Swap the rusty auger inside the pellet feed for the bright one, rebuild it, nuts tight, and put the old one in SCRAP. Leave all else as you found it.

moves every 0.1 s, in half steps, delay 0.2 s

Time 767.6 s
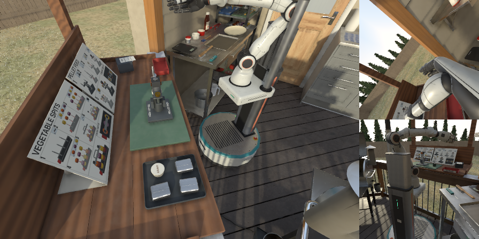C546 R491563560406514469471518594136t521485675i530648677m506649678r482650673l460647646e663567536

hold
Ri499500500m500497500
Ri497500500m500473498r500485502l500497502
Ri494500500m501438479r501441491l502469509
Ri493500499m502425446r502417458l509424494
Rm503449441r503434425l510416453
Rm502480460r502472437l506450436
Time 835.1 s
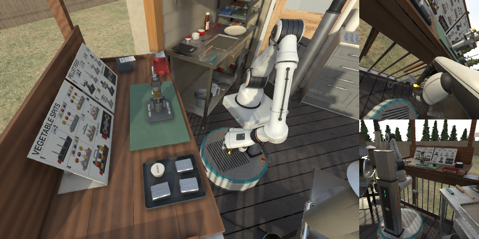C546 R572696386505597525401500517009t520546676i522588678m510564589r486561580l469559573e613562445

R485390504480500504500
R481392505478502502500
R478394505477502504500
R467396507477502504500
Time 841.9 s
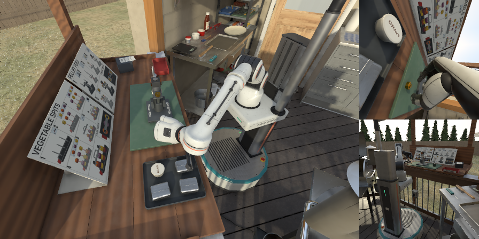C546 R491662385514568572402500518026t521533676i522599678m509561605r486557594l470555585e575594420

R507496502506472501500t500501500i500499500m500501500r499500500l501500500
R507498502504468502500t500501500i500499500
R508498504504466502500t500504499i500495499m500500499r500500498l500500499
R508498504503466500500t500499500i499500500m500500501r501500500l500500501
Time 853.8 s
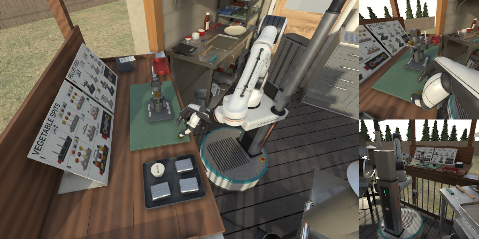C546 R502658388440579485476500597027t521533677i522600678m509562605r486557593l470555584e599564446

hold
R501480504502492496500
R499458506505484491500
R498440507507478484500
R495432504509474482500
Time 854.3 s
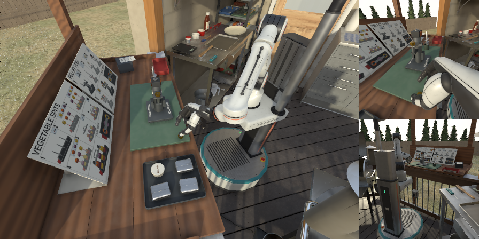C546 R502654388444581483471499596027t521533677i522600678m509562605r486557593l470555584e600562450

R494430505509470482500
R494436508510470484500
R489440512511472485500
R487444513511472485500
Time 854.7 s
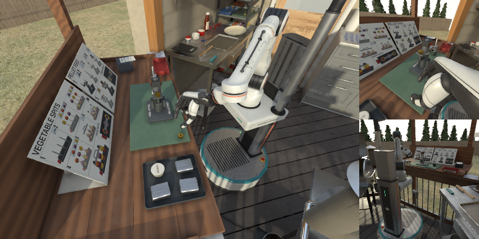C546 R502639389462590479448498586027t521533677i522600678m509562605r486557593l470555584e604559459

R484452516514470486500
R483458517514470488500
R481466521515470490500
R478470524516470492500
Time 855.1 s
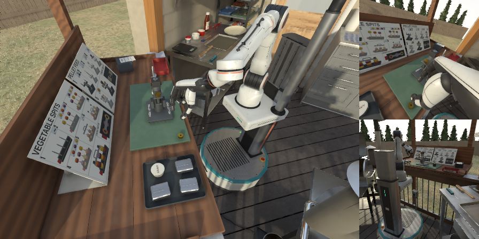C546 R499630392476595481430497572027t521533677i522600678m509562605r486557593l470555584e605558463

R476474525516470492500
R475478526518470493500
R476480528518470493500
R478478526515470493500
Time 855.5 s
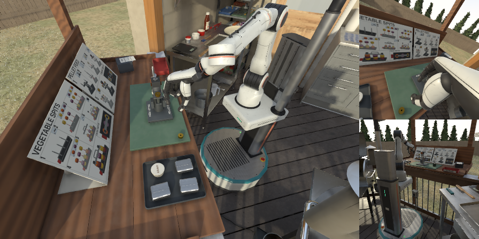C546 R494625397487599490415494553027t521533677i522600678m509562605r486557593l470555584e605557465

R476478528516472494500
R475478526518472493500
R478480524516470492500
R478478526516470492500
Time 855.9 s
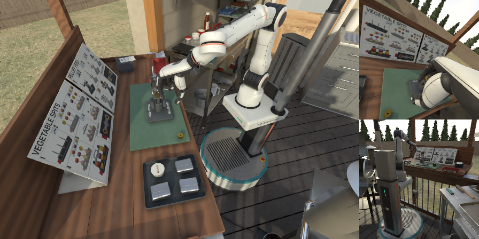C546 R489621403495600501405495532027t521533677i522600678m509562605r486557593l470555584e603557466

R478478526516472494500
R478480526516470494500
R475488529516470494500
R473496533515470496500
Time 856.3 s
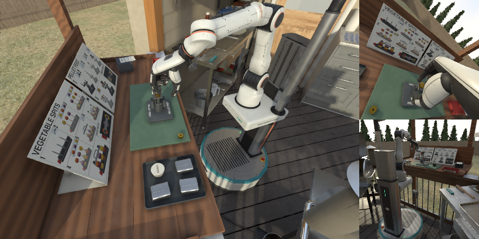C546 R484617409499599513400498508027t521533677i522600678m509562605r486557593l470555584e601558466

R468510540514470498500
R465520545514470501500
R471522540510476502500
R480514529507484502500
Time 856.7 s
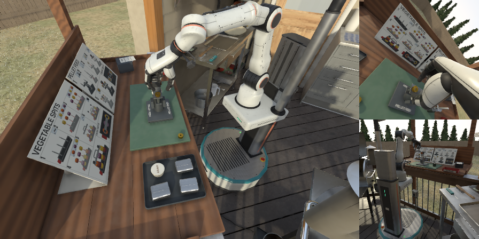C546 R476620418497597524401501486027t521533677i522600678m509562605r486557593l470555584e599558467

R491506518503492503500
hold
hold
R501498502500500500500
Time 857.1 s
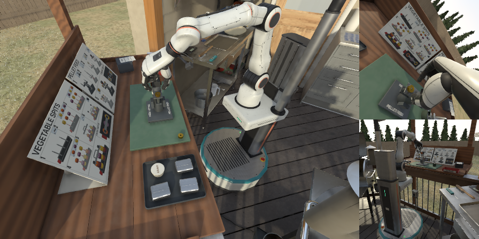C546 R474621420495597525402500480027t521533677i522600678m509562605r486557593l470555584e599558468

R501500502
hold
hold
hold
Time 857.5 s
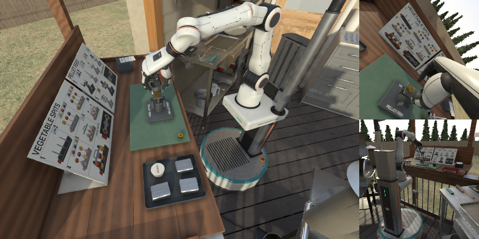C546 R474621420495597525402500480027t521533677i522600678m509562605r486557593l470555584e599558468

R501516502
R501534502
R501538502
R505530506
R520516533
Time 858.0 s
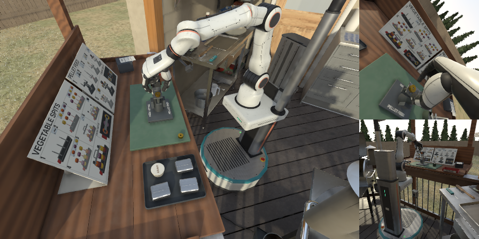C546 R474626420495597525402500480027t521533677i522600678m509562605r486557593l470555584e598558468

R533504548
R536496499
R522498440
R479500453
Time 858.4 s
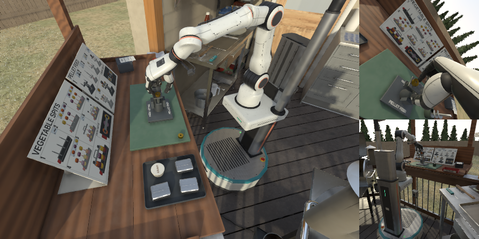C546 R479629425494597525402499480029t521533677i521604678m509562605r486557593l470555584e604557472

R449500504i501491499
R480498551i500497500
R532498557i500499500
R547494497
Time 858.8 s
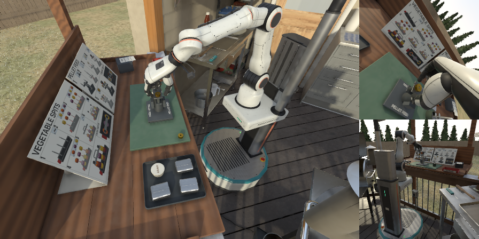C546 R473630421495596526402500480027t521533677i522600678m509562605r486557593l470555584e599558469

R527498438
R477502451
R450502503i501491499
R477498550i500497500
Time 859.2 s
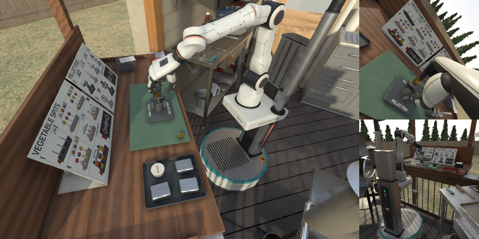C546 R478629418494597526402500480028t521533677i521602678m509562605r486557593l470555584e601558469

R531498555i500499500
R548494499i500501500
R527498438
R477502451i501496500
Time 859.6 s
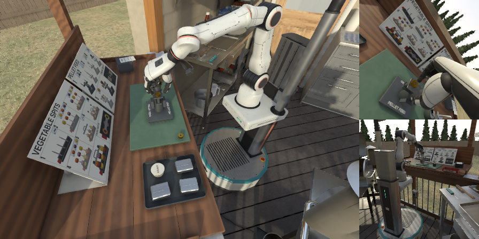C546 R480629425494597525402499480028t521533677i521603678m509562605r486557593l470555584e604557472

R449502501i501491499
R477498550
R529498557i500499500
R548494499
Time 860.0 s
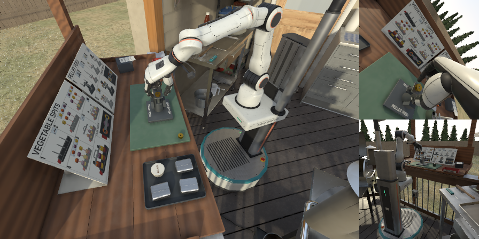C546 R474630421495596526402500480027t521533677i521600678m509562605r486557593l470555584e599558469

R527498438
R477504451
R449502504i501491499
R480498551i500497499
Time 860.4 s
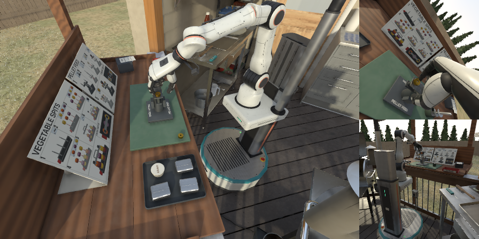C546 R478629418494597526402500480028t521533677i521602678m509562605r486557593l470555584e601558469

R531498555i500499500
R547494497i500501500
R526498437
R477504451
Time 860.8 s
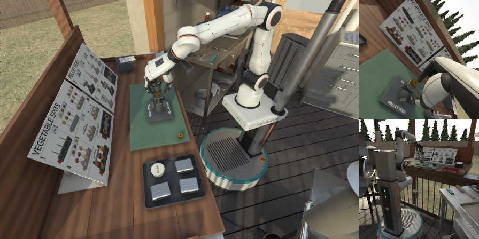C546 R480629425494597525402499480028t521533677i521603679m509562605r486557593l470555584e604557472

R449502504i501491499
R477498550i500497500
R531498555i500499500
R548494499
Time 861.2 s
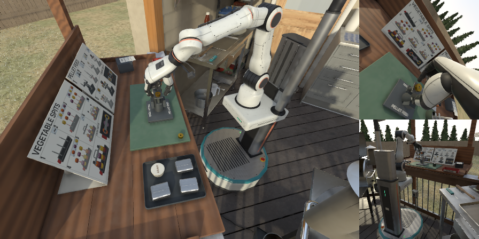C546 R474630423496597526402501480027t521533677i521600678m509562605r486557593l470555584e599558469

R527498438
R476504450
R447502502i501491499
R477498550i500497500
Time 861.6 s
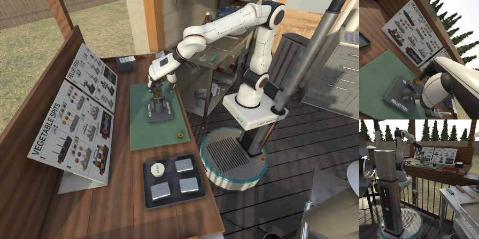C546 R480629419494597525402499480029t521533677i521605679m509562605r486557593l470555584e601558469

R531498555i500499500
R548496499
R527498438
R476502450
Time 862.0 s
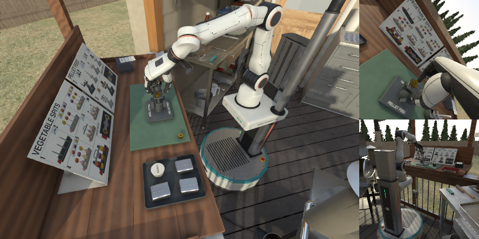C546 R479629426495597525402500480027t521533677i521600678m509562605r486557593l470555584e604557472

R449502501i502491499
R479500549
R531498555i500499500
R547494497i499500500
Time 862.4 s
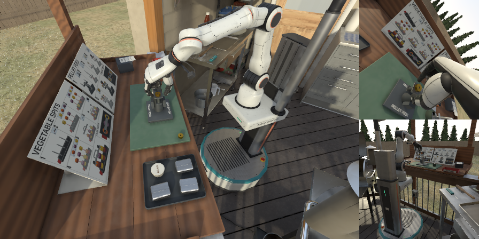C546 R474630423496597526402501480026t521533677i522600678m509562605r486557593l470556584e599558469

R528498440
R487502451
R462502495i502490499
R466498518
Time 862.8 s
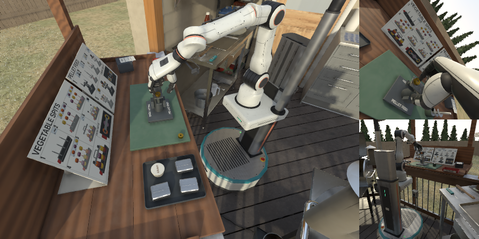C546 R479629418494597526402500480028t521533677i521603678m509562605r486557593l470555584e601557469

R488500510i500499500
hold
R501498502i500501500
hold
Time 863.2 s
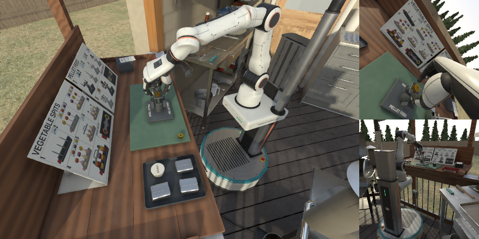C546 R475629420495597525402500480026t521533677i521599678m509562605r486557593l470555584e598558468

hold
hold
R518500531
R534500550
R535496502
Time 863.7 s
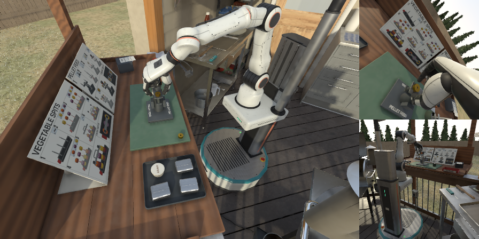C546 R477630424495597526402500480027t521533677i522600678m509562605r486557593l470555584e600558470

R521498441
R477502451
R449502504i501492499
R478498552i500497500
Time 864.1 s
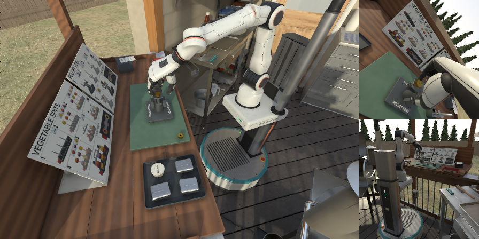C546 R478629418494596526402500480028t521533677i521602678m509562605r486557593l470555584e600558469

R532498557i500499500
R549494496
R527496438
R477502451
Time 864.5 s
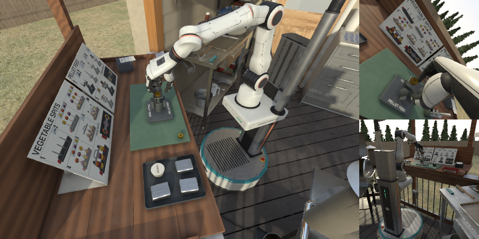C546 R479629425494597525402499480028t521533677i521603678m509562605r486557593l470555584e604557472

R449502504i501492499
R478500552
R531498555i500499500
R547494497
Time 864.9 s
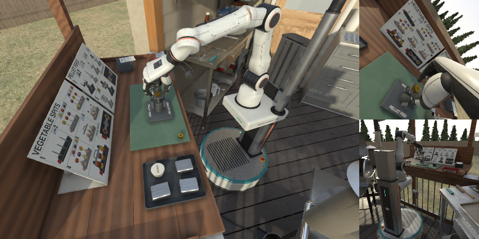C546 R474630423496597526402501480027t521533677i521600678m509562605r486557593l470556584e599558469

R527498438
R477504451i500498500
R449502504i501492499
R480498551i500498499
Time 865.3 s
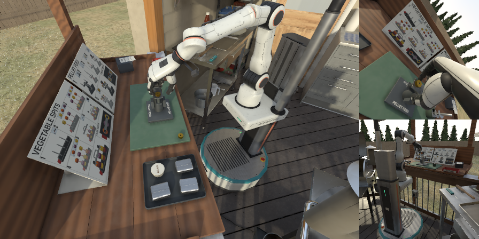C546 R476629419495596526402500480027t521533677i521601678m509562605r486557593l470555584e600558469

R531498555
R548494499
R527498438
R477502451i501498500
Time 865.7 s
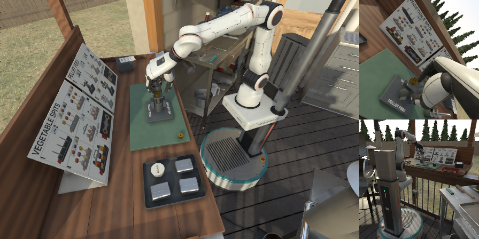C546 R479629425494597525402499480028t521533677i521602678m509562605r486557593l470555584e604557472

R449502501i502492500
R477498550
R531498555i500499500
R548494499
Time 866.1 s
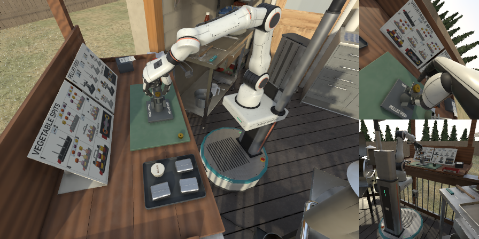C546 R474630423496597526402501480027t521533677i522600678m509562605r486557593l470556584e599558469

R527498438
R476502450
R449502501i501492499
R478500552
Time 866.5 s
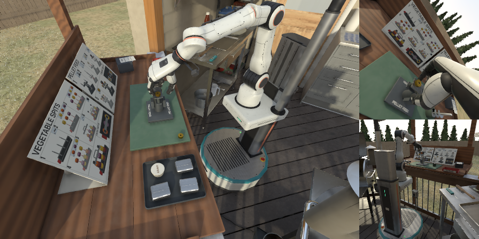C546 R478629418494597526402500480028t521533677i521602678m509562605r486557593l470555584e601558469

R531498555i500499500
R547494497
R527498438
R477504451
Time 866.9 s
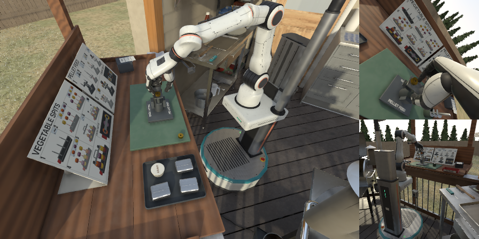C546 R479628425494597525402499480028t521533677i521602678m509562605r486557593l470555584e604557472

R447502502i501492499
R477498550
R531498555
R548494499i499500500
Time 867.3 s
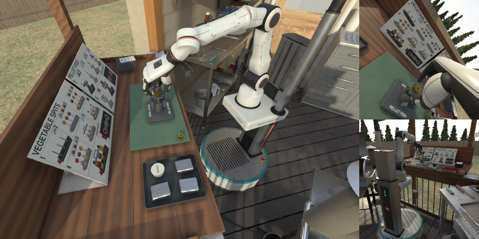C546 R474629423496597526402501480027t521533677i521600678m509562605r486557593l470556584e599558469

R527498438i500501500
R476504450i501498500
R447502502i502491499
R477498550i500497500
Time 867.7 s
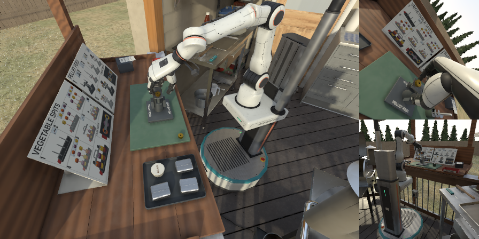C546 R478629418494597526402500480028t521533677i521603678m509562605r486557593l470556584e601558469

R532498554
R548496499
R527498438
R476502450
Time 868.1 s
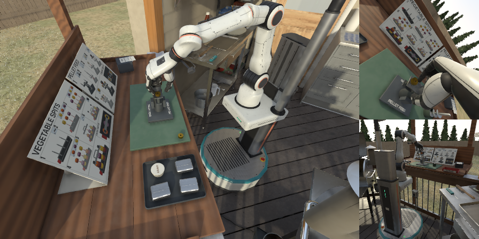C546 R480628423494597525402499480030t521533677i520606679m509562605r486557593l470555584e604557472

R449502501i502491499
R477500550i500497499
R531498555i500499500
R547494497i500501500
